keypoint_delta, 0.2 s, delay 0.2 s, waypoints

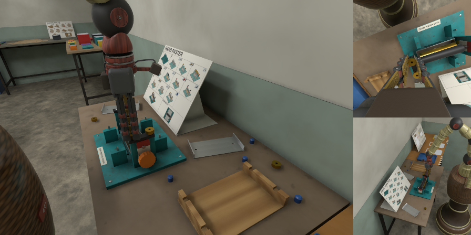R -133 291 459, -1 100 0, -18 0 98, 23. Base. Camera 433, -2 49 87, 100 3 0

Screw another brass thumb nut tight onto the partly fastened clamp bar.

R501500500472500517529500484 B500500500
